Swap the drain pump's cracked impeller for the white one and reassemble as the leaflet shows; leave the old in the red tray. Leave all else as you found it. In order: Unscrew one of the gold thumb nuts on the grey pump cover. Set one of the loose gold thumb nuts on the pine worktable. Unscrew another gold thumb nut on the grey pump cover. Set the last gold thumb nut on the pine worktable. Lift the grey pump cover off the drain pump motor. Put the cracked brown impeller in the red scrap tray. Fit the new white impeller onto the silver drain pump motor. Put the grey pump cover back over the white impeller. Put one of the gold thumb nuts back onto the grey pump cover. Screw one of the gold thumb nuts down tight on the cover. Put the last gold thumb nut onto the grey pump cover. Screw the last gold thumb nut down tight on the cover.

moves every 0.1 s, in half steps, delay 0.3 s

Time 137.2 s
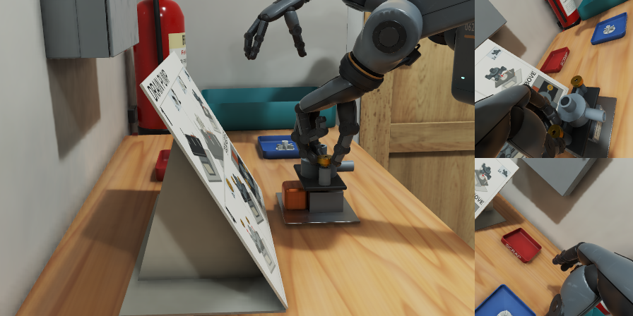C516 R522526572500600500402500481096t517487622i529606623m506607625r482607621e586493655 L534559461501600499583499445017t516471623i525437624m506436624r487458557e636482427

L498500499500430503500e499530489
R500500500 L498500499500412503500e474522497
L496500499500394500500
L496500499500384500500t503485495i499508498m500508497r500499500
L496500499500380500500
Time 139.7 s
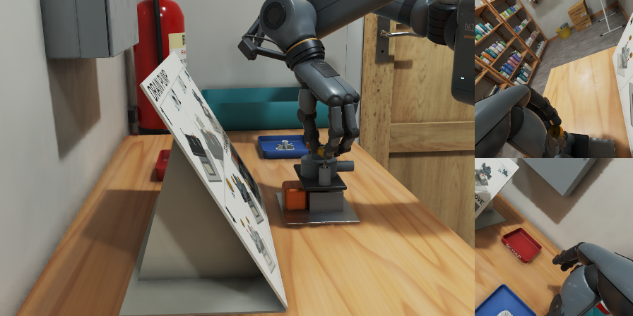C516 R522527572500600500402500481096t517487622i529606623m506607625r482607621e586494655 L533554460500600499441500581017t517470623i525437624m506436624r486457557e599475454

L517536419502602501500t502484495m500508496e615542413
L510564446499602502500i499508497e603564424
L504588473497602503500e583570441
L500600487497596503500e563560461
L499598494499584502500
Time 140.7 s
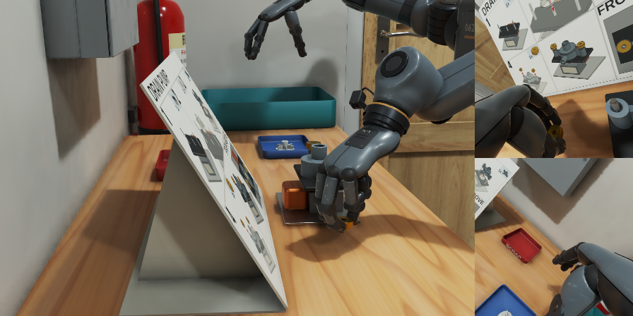C516 R522526571500600500402500481096t517487622i529606623m506607625r482607621e586494655 L537578438500600500583500556017t517471623i525437624m506437623r486457557e636490424

Lt500501500i500498500m500498500
Lt500502500i500498500m500498500
Lt500506500i501494500m500494500r500501501
L502496501t500509500i501493500m500493500r500501505
L502488501t500509501i501494501m500494501r500503507
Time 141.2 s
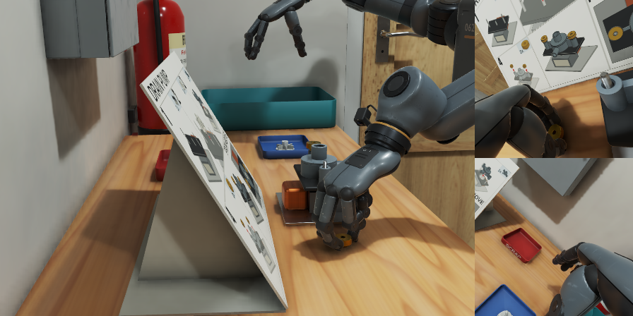C516 R522526572500600500402500481096t517487622i529606623m506607625r482607621e586494655 L537583437499600500584501554021t517473623i525435624m506435624r486457557e635491424

R500500500 L500478500t500505501r500502507
L500472500t500501500r500501505
L500480500t500498500i500499500
hold
hold
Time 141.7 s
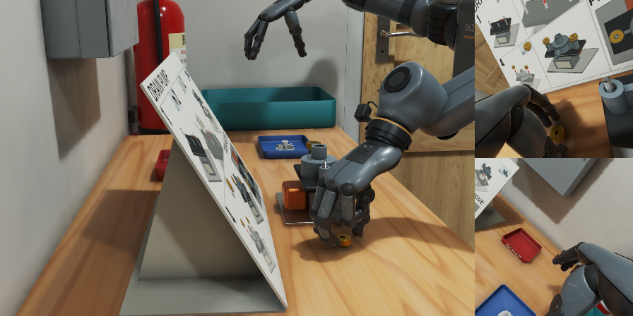C516 R522526572500600500402500481096t517487622i529606623m506607625r482607621e586494655 L537580437499600500584501554039t517482624i526427625m506427624r487460564e636491424

L500478500501504498500
L502456501501512498500
L502442501500538500500
L502442501500566500500
L500446500500576500500
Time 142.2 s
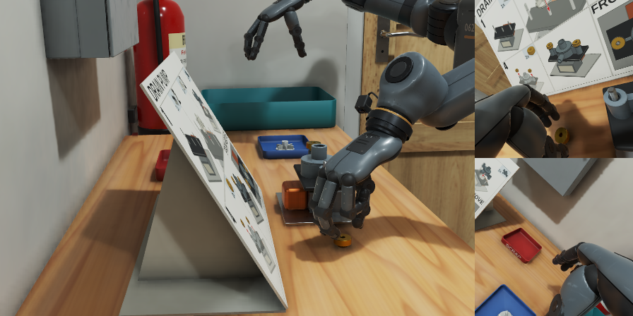C516 R522527571500600500402500481096t517487622i529606623m506607625r482607621e586494655 L537576437500600500585500553037t517480624i526426625m506427624r487460566e638490424

L498454499500572500500
L500458500500570500500
L501462506500570500500
L500464510500570500500
L499466514500574500500
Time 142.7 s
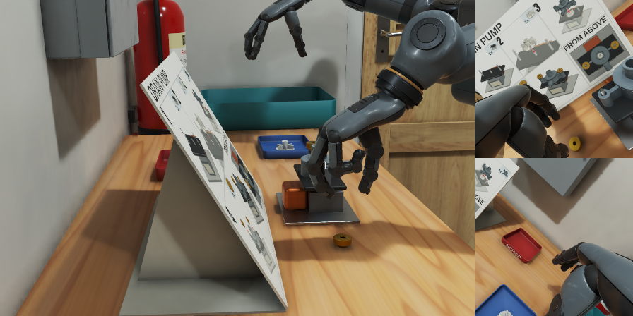C516 R522526571500600500402500481096t517487622i529606623m506607625r482607621e586494655 L538562437500600500600500503037t517480624i526426625m506427624r487460566e648488424

L498468522500584500500e452502502
L496472533500594500500
L495482545500598500500
L494490552500600500500
L495498557500600497500
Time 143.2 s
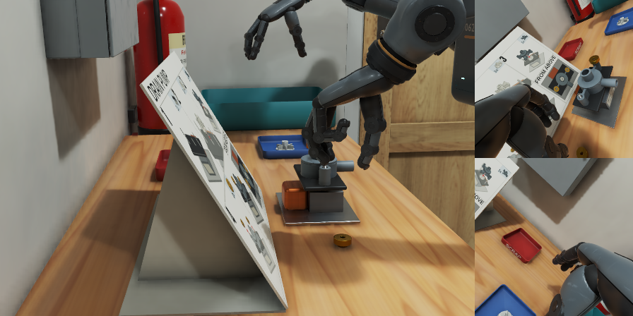C516 R522526572500600500402500481096t517487622i529606623m506607625r482607621e586494655 L537552440499600500580501440037t517480624i526426625m506427624r487460566e642487424

L495502560500598497500e401512533
L495504560498598499500e405510541
L495502560498598499500e408510549
L495502560498598499500e412512555
L495502560498598499500e422512558
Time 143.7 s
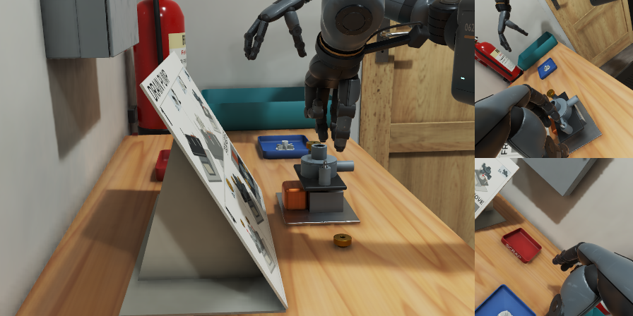C516 R522526572500600500402500481096t517487622i529606623m506607625r482607621e586494655 L536550453499600501501501400037t517480624i526426625m506427624r487460566e620489430

L495504560497598500500e430506561
L496504559497598500500e438498563
L496502559497596500500e447498560
L495500560497596500500e459494557
L494500562499596502500e467478560
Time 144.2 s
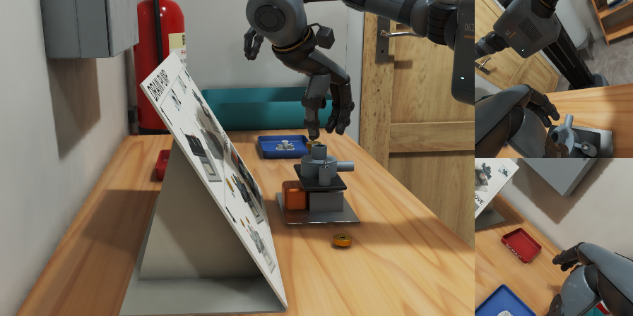C516 R522527572500600500402500481096t517487622i529606623m506607625r482607621e586494655 L534550469499600501422500438037t517480624i526426625m506427624r487460566e599492444

L494504555499590502500e477472554
L497516536500572500500e486486533
L499524517500548500500e493500512
L499516504500524500500
L500506500
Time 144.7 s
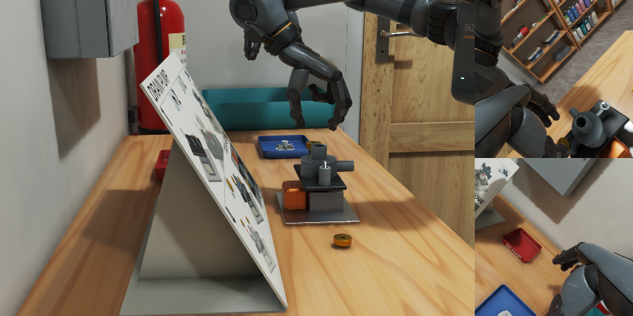C516 R522527572500600500402500481096t517487622i529606623m506607625r482607621e586494655 L533550485500600501402500521037t517480624i526426625m506427624r487460566e589488460

hold
hold
L497512500499498502500
L496524499497498503500t500497500i500503500m500503500
L496528499499498502500t500491500i499508500m500508500
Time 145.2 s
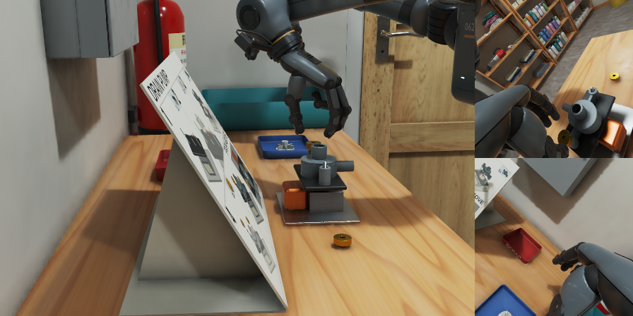C516 R522527571500600500402500481096t517487622i529606623m506607625r482607621e586493655 L533553487501600501410501543037t517480624i526426625m506427624r487460566e588488461

L497524500t500498500i500501500m500501500
L500514500t501492498i500504499m500503499r500500499
Lt500497500i500505500m500504500r500500501
Lt500497500i500504500r500500501
Lt500503500i500504500m500504500
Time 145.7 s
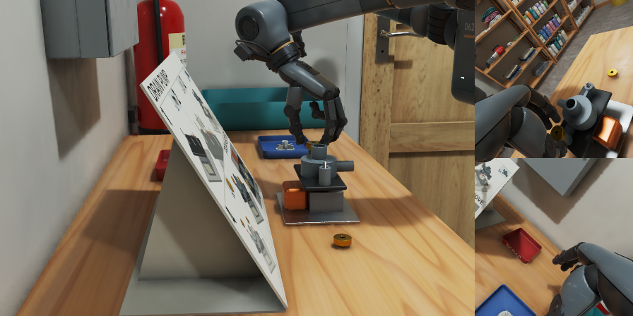C516 R522527572500600500402500481096t517487622i529606623m506607625r482607621e586493655 L532559487500600500409500542027t517475624i526431625m506432625r487460566e587491462

Lt500496499i500501499m500501499r500500499
Lt501489498i500504499m500504498r500500497
L500500500500492500500t501491498i500503499m500503498
L500500500500450500500i500504499m500504498r500500497e500502500
L503500500500406500500t501491497m500505498r500500497
L503498500503386500500t501489497i500506498m500505498r500500497e514502473
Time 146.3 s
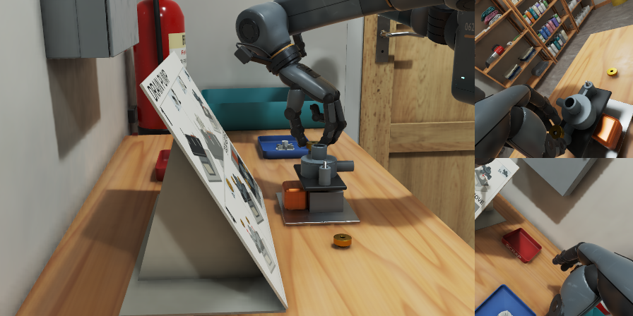C516 R522527572500600500402500481096t517487622i529606623m506607625r482607621e586493655 L532559487500600500409500542020t517471623i525435624m506435624r487460566e587491461

L503498500503382500500t501488496i499507498m500506498r500500497
L503496503501380498500t502486496m500506498r500500497e543488444
L503498503501380498500t502485496i499508498m500507498e556496427
L503498503503380500500t502484495m500508498r500499498e573506413
R502500501 L502496504503380500500t502483495i499509498m500507498r500499498
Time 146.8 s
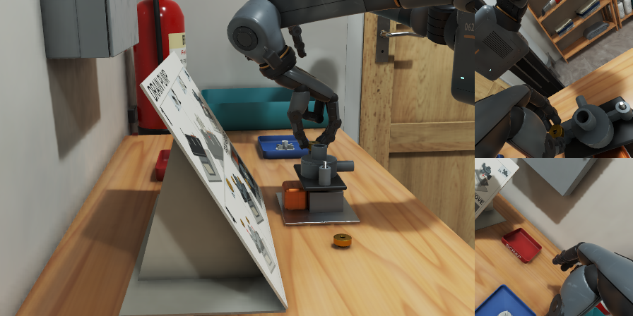C516 R522527571500600500402500481096t517487622i529606623m506607625r482607621e586494655 L532559487499600499407499464018t517470623i525436624m506435623r487460561e589491456

L501496506501380498500
L501498506500382500500e586458457
L498498506502394501500r500499499
L496498505502406501500
R499500502 L496500505502418501500e543450504
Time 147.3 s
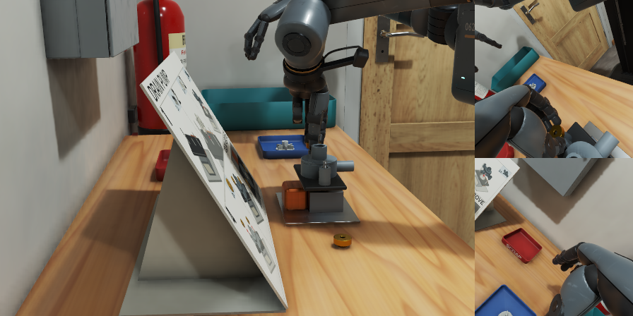C516 R522527571500600500402500481096t517487622i529606623m506607625r482607621e586493655 L533559487500600499492499400017t517470623i525437624m506436624r487459557e608489437

L496500505502434501500
L495500506500446503500
L493500505499450502500
L493500502499452502500i500505498m500505498r500499500e500454528
L495500503499450502500e502488507
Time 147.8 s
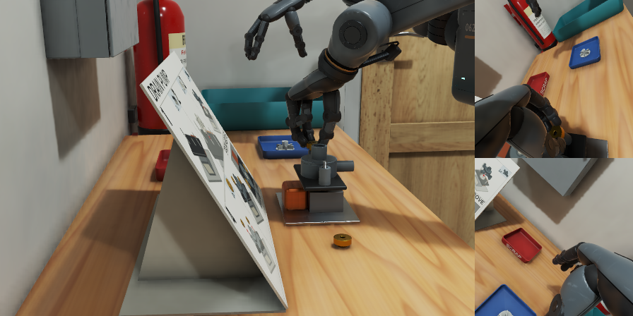C516 R522526571500600500402500481096t517487622i529606623m506607625r482607621e586494655 L533559488500600500568500427017t516471623i525438624m506437624r486458556e623477434

L495500503499442502500e504528480
L492500501499434502500e498550470
L491498498499430502500t505481494e486544479
L491498498499416502500e466520504
L492500501499396502500e440492533
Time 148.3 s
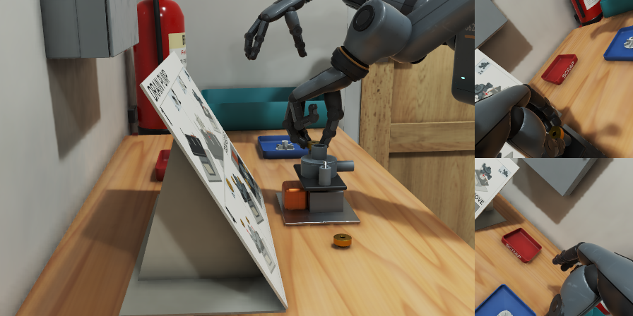C516 R522526572500600500402500481096t517487622i529606623m506607625r482607621e586494655 L534559489501600500594499467017t515471623i525439624m506437624r486457556e625472436

R497502500 L490498500499382502500
L490498500500378500500e412480573
L493500499498380499500e413484582
R500500500 L493500499498380499500t504483495
L494500501498380499500t502493498i500503499m500503499e426508579
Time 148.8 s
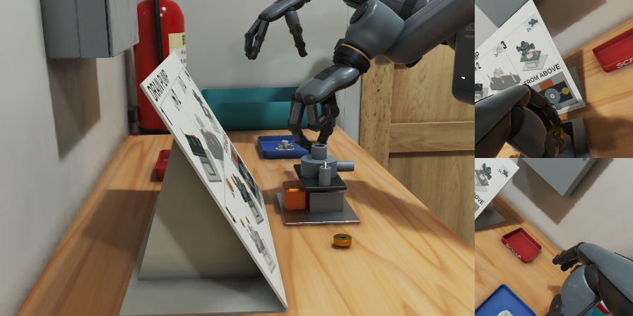C516 R522526572500600500402500481096t517487622i529606623m506607625r482607621e586494655 L533559489500600501587499549017t516471623i525438624m506436624r486457556e614475440

L496500499498380496500t500501500i500501500m500501500
L497500500498414496500t500502500i500499500m500499500
Lt500502500i500498500m500499500
L500500503498492499500t500502500i500498500m500499499
L502498501t500504500i500496500m500498499
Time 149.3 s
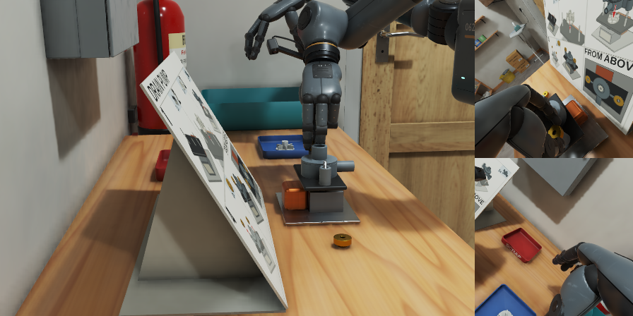C516 R522526572500600500402500481096t517487622i529606623m506607625r482607621e586494655 L532559488499600501494499600019t516471623i525437624m506435624r486457556e595475459

Lt501506501i501493501m500494500r500502504
Li501493501r500503506
Li500496500r500502507
Lm500499500r500501506
L500500500500502500500
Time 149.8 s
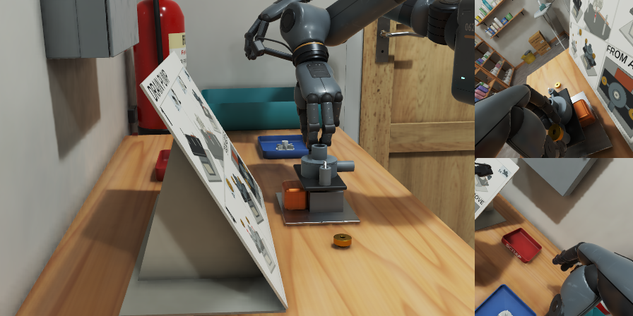C516 R522526572500600500402500481096t517487622i529606623m506607625r482607621e586494655 L532559488499600500477500597028t516476623i525432624m506430624r486458557e593476461

L500498500500536500500r500500502
L498496499500584500500r500500501e539480462
L500494500499612502500
L501496498499620502500e569488427
L501498498499620502500m500497502
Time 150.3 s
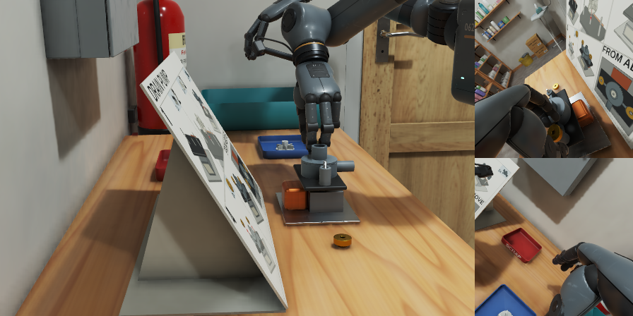C516 R522527572500600500402500481096t517487622i529606623m506607625r482607621e586494655 L531559488500600500488500599035t516479624i526428624m506427624r487460566e594476460

L501498498499620502500m500499501e585512420
L503498500500622500500
L504496501502622501500e586522438
L504498498502606501500
R499500502 L501498498500586503500
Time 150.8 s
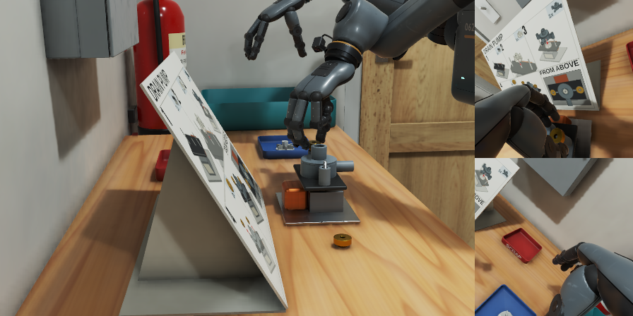C516 R522527571500600500402500481096t517487622i529606623m506607625r482607621e586494655 L532558488500600499582500558035t516479624i526428624m506426625r487460566e612474442

L500500500502574501500
L500500500501570498500
L501498498500566500500
L501498498500564500500e491522492
L503498497500562500500e488546483
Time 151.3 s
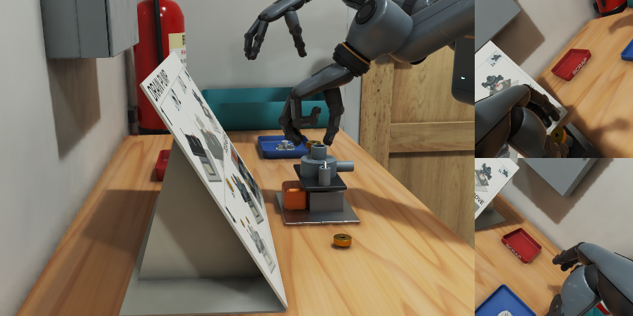C516 R522527572500600500402500481096t517487622i529606623m506607625r482607621e586494655 L533558489500600500595500470035t516479624i526428624m506427625r487460566e626478432

R500500497 L504500495500568500500e482560481
L504500495500580500500e467570486
L504500498500592500500
L504500498500604500500
L501498498498614499500
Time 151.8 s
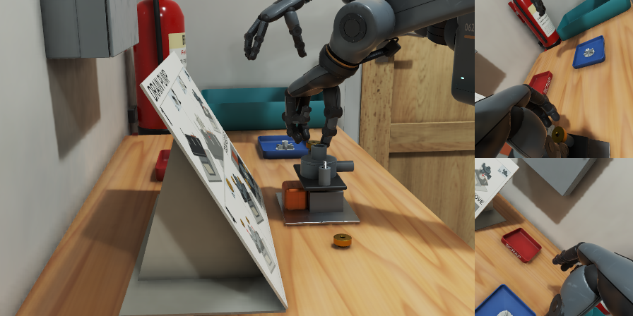C516 R522527572500600500402500481096t517487622i529606623m506607625r482607621e586494655 L533558488499600500562500421035t516479624i526428624m506427625r487460566e624485430

L500500497498620499500e405536554
L500500497498622499500
L500502497498622499500e416514576
L500502497498622499500e426504579
L498502499496620499500e440500575
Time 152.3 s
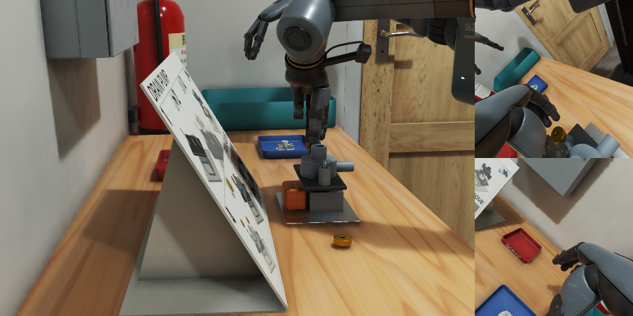C516 R522526571500600500402500481096t517487622i529606623m506607625r482607621e586494655 L533558487499600500470500405035t516479624i526428624m506427625r487460566e606498436

L500504500494620501500t500498500m500503500e453474570
L497504500496622502500t500494500i499506501m500506500e472450563
L498502499496618502500i499509501e489456540
L498500499496580502500t500495500i500505500m500506500
L500500497494534501500t500496500i500505500m500506500
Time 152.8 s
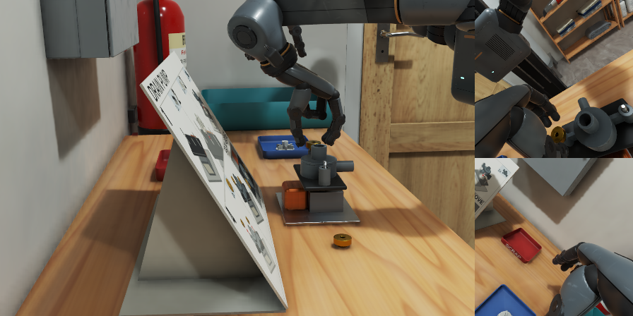C516 R522527572500600500402500481096t517487622i529606623m506607625r482607621e586494655 L533558487500600502401500485035t517479624i526428624m506427625r487460566e589498455

Lt500497499i500503499m500502499
Lt501490497i499507498m500503498r500500498
L501500498500496500500t502483495i499509497m500506497r500500497
L501498498500460500500t503482494m500507497r500500497
L503500497500412500500t503481494i499510497m500507497r500500497e502506491
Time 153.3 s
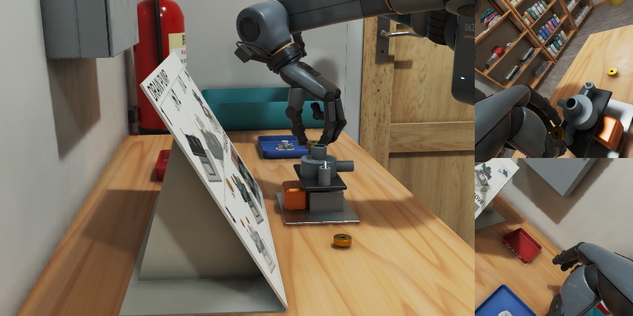C516 R522526571500600500402500481096t517487622i529606623m506607625r482607621e586494655 L532559487500600501410500543020t516473624i525436625m506436625r487460566e587493460

L504500498500386500500t503482495i499510497r500500497
L504500498500380497500t502485496m500506498r500500497e522498464
L503502500503380497500t502492498i499507498m500503499r500500497
L503506500501378498500t502498500i500501500m500501500r500499498e552484436
L500506500501378498500e568488426
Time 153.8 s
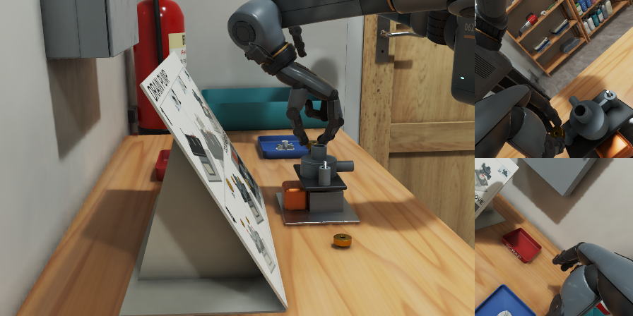C516 R522527572500600500402500481096t517487622i529606623m506607625r482607621e586494655 L533558487499600500400499491015t516469622i525438624m506438623r487460562e588494457

R500500500 L500506500501378498500t502496499i500502499m500502499r500499500
L500506500501378498500t502495499i500503499r500499499
L499508502501380498500t501498499i500502499m500502499e589466451
L499508502501390498500t501499500i500501500m500501500r500499498e578460468
L499508502501404498500e566460482
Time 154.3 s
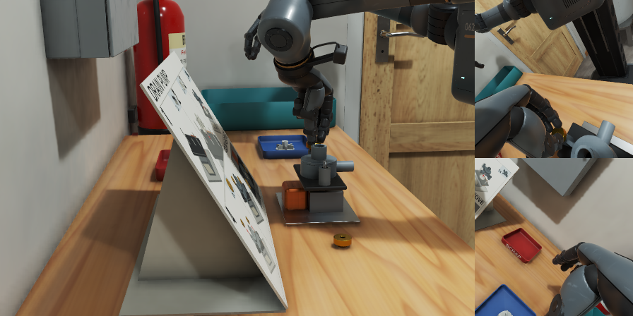C516 R522526572500600500402500481096t517487622i529606623m506607625r482607621e586494655 L533558488499600499465499406008t516464622i525441624m506438623r487459559e603490441

R497502500 L497510500502414501500t502496499i500502499m500502499e549456496
L497510500502426501500t502497499e535454508
L499510502502440501500t501498500i500501500m500501500
L496510502500448500500t501496499i500502500m500501500
L496512502500448500500t501492498i500503499m500503499e505462522
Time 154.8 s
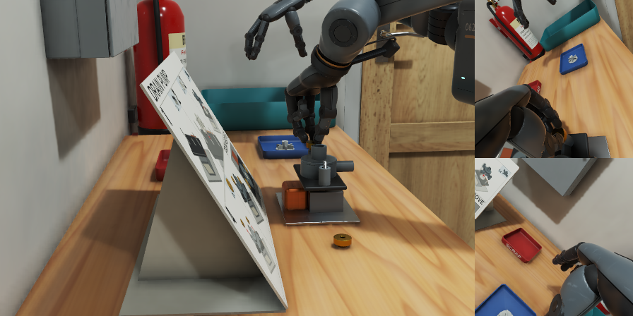C516 R522526572500600500402500481096t517487622i529606623m506607625r482607621e586494655 L533558488500600499556499417008t517465622i525442623m506439623r486458557e621480433

L499512502500446500500t501494499i500501500m500501500e505492504
L497512500500440500500t501496499m500499500e504528480
L497512497502434501500t502499500i500499501m500499500e497548472
L497512497502432501500t502501501i500497501m500498501e488544480
L496512499502416501500t502503501m500497501r500500501e466522504
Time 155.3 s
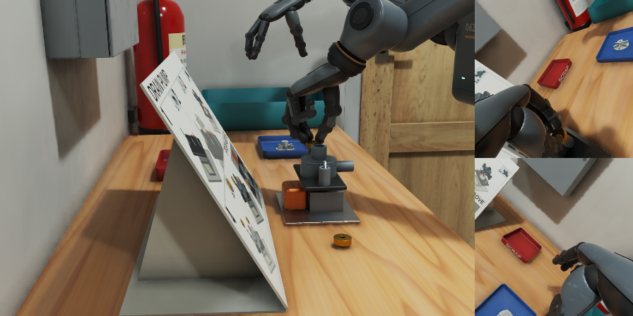C516 R522526572500600500402500481096t517487622i529606623m506607625r482607621e586494655 L533557488500600499590499456008t515466622i524443623m506440623r486458557e625470437

L494512501500396500500i500497501r500501503e439498531
L496514502500384500500t501503501r500501504e419486553
R496502499 L497514500500380500500i500496501m500500501r500502509e411484569
L497514500500378500500t502503502r500502507e411488578
L499514502498378499500t503505502i500496500m500499500r500501505e416500581
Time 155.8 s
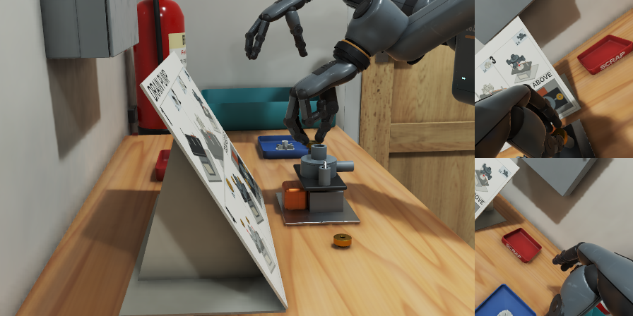C516 R522526572500600500402500481096t517487622i529606623m506607625r482607621e586494655 L532557488501600500596499528012t516467622i525441624m506437624r487458558e619476436

L499514502498378499500t504513502i501492500m500493500e423512579
L499516502500382497500t505518502i501491500m500491500e435520571
R497500500 L499516504500416497500t505521502
L499514504497462497500t504519501
Lt499502500
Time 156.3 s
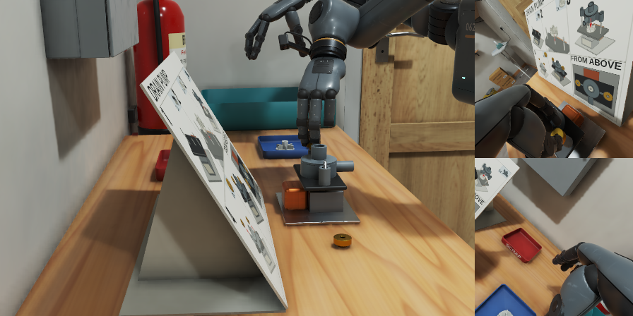C516 R522526572500600500402500481096t517487622i529606623m506607625r482607621e586494655 L532557487499600500516500599015t514466622i525435625m506434625r487460567e599474455

R504498498 L504496498t498495500
Lt498493500
hold
hold
R500500500
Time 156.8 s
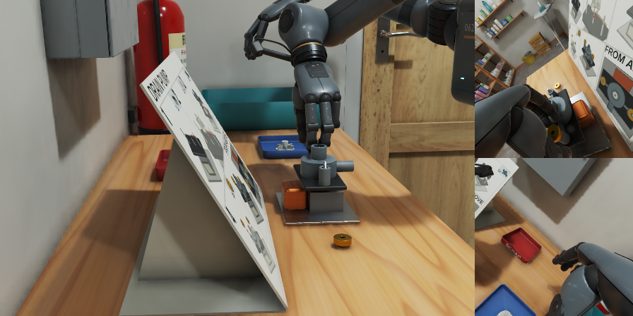C516 R522526572500600500402500481096t517487622i529606623m506607625r482607621e586494655 L531559488500600499478501598039t518484624i526428625m506428625r487460567e593477462

L502498501500502500500
L500498500500536500500t499500500
L500498500502582501500
L500496500500610503500e558482439
L500496497499620502500m500496501
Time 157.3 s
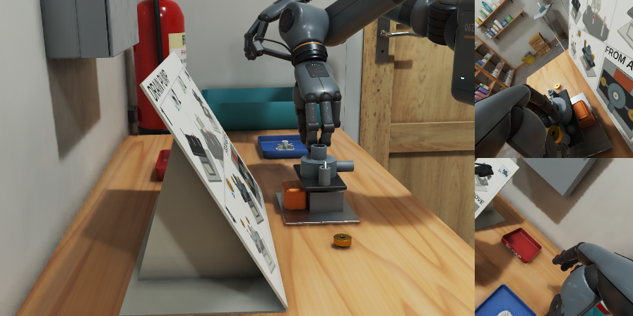C516 R522527572500600500402500481096t517487622i529606623m506607625r482607621e586494655 L531559488500600499479501598035t517480624i526428625m506428625r487460567e593477462

L501498498500622500500m500496501e579500422
L503498500500622500500m500499500
L504496501500622503500e590520427
L504498501500620503500
R502500501 L503498500502608501500
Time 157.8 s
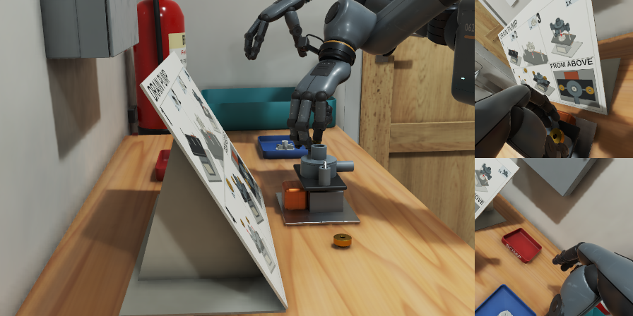C516 R522526571500600500402500481096t517487622i529606623m506607625r482607621e586494655 L532558488501600500567500574036t517480624i526428625m506427625r487460567e607474446

L501500498500588500500e540506479
L500500500500576500500
L502498501502572501500
L501498498502568501500
L503498497500564500500e492520494
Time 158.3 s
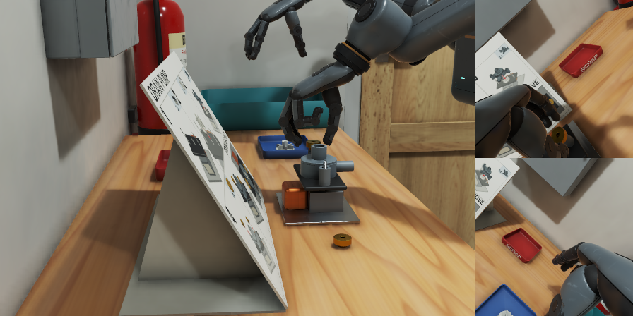C516 R522526571500600500402500481096t517487622i529606623m506607625r482607621e586494655 L533558488501600499599499483036t517480624i526428625m506427625r487460567e625478432

L503500500500564500500e487544484
R498500499 L504500498500572500500e477560484
L504500495500584500500
L504500498501594498500
L503498500500606497500
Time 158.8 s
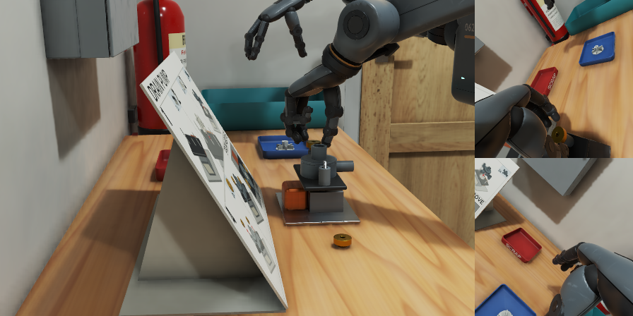C516 R522527572500600500402500481096t517487622i529606623m506607625r482607621e586494655 L533558488500600500570500429036t517480624i526428625m506427625r487460567e625482431

L501500498498616499500
L500502497500620500500e406534555
L500502497500620500500
L501500498497622500500e418520573
L501502498496622499500
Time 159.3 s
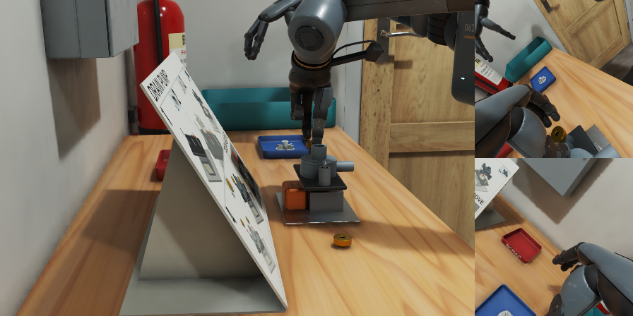C516 R522527572500600500402500481096t517487622i529606623m506607625r482607621e586494655 L533557488499600500488500401036t517480624i526428625m506427625r487460567e609495434

L498502499496620499500e444500573
L497504500496620502500t500496500i500503500m500503500e459472567
L497504500496620502500t500494500i499506500m500505500e473454558
L498502499496614502500t500494500m500505500e487458538
L500500497496572502500t500494500i499506500m500505500
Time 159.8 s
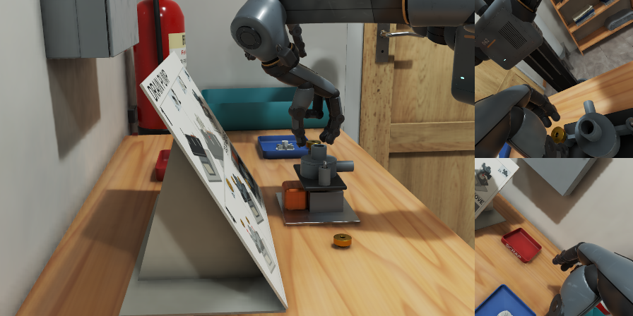C516 R522527572500600500402500481096t517487622i529606623m506607625r482607621e586494655 L533558487500600502405500468036t517480624i526428625m506427625r487460567e590500452

Lt500495500m500505500
L500502497497504500500t500498499i500502499m500501499
Lt501491497i500504498m500503498r500499498
L501500498497492500500t502484495i499507498m500505498r500500497
L503500497498450499500m500505498r500500497
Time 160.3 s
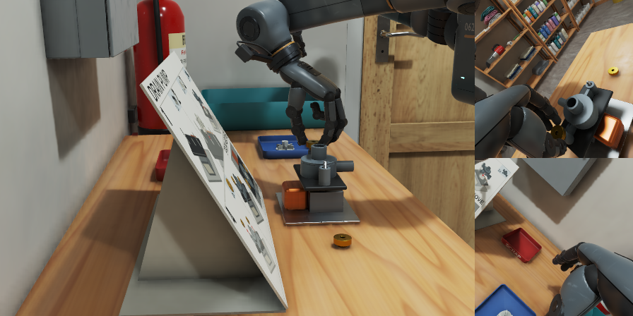C516 R522527572500600500402500481096t517487622i529606623m506607625r482607621e586494655 L532558487500600502409499542022t516473624i525435625m506434625r487460567e587492460

L504500498500406497500t502487497i500505499m500504499r500500497e505506491
L504500498501384498500t503485496i500506498m500504498r500500497
L504498498500380500500t503483495i499507498m500505498r500500497e527494457
L506498499500380497500t503482495r500500497
L504498501500378497500t503481494i499509497m500507497r500500497
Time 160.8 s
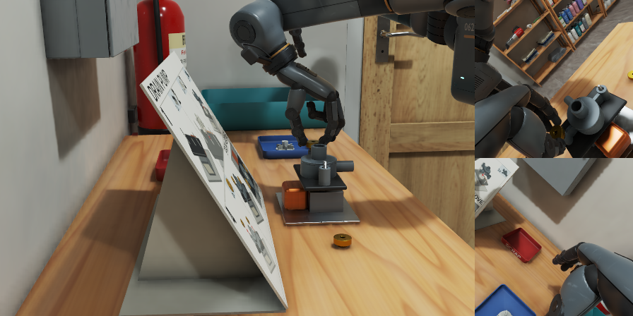C516 R522527572500600500402500481096t517487622i529606623m506607625r482607621e586494655 L532559487500600500400500508019t516471623i525436624m506436623r487460563e587493459

L504498501501378498500
L503498503503378500500r500499498
R502498501 L502498504501378498500
L499498504500380500500e589460454
L499500504502392501500m500508498r500499499
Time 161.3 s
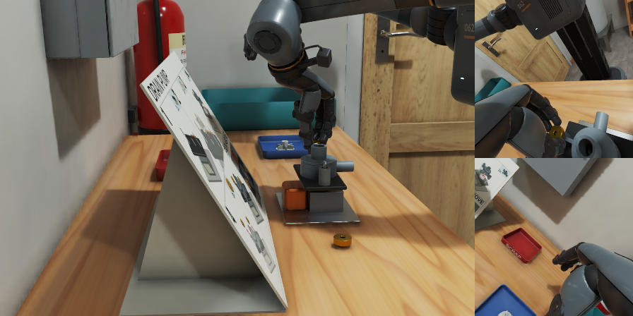C516 R522527571500600500402500481096t517487622i529606623m506607625r482607621e586494655 L533559487500600499448499414018t516471623i525437624m506436623r487460559e599491444

L499500504502402501500e561452488
L497502503502414501500
L496502505502432501500e528450513
L496502505502446501500
L495502503499452502500
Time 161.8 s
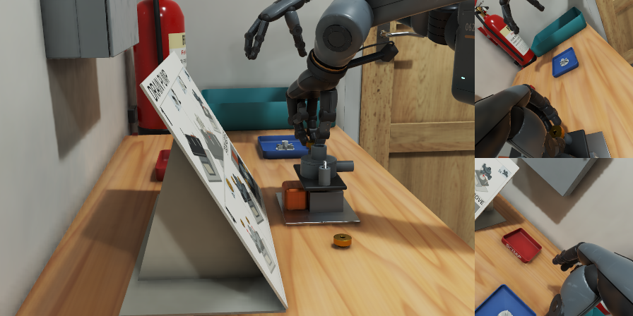C516 R522526572500600500402500481096t517487622i529606623m506607625r482607621e586494655 L533559488501600499547498412018t516471623i525437624m506436624r487458557e619481433

L495502503499452502500
L496502502500450500500e504486508
L494502501500444500500e509528476
L494502498499438502500t504480494i500506499m500507497r500499500e502546468
L494500498500434503500e490544477
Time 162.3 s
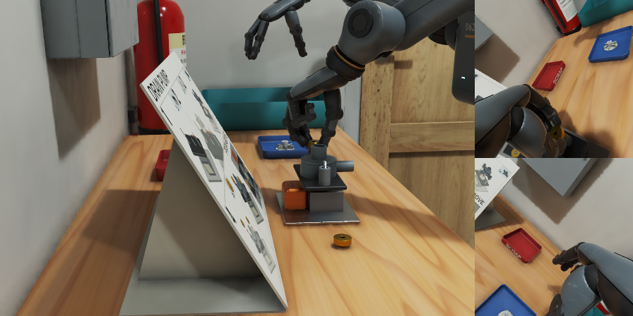C516 R522526572500600500402500481096t517487622i529606623m506607625r482607621e586494655 L533559488500600499586499448018t516472623i525438624m506437624r487458557e624468439

L494502498499418502500
L494502498499398502500
R497502500 L493502499499384502500e425482555
L493502499500380500500
L494502498498378499500e414482584
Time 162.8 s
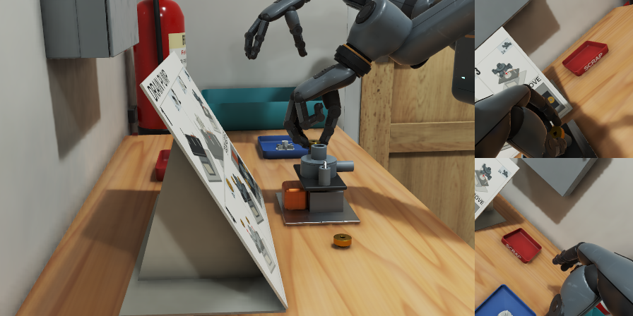C516 R522526572500600500402500481096t517487622i529606623m506607625r482607621e586493655 L533559489501600500600499506017t517472623i525438624m506437623r486457557e622476435

L496502499498378499500t502481494i500505498
L496502499498380499500t501491498i500502499m500503499
L498504499498380499500t500501500i500499500m500501500e435518571
L500504500498410496500t501502500m500500499
L500502503500458497500t501502500i500498500m500499500
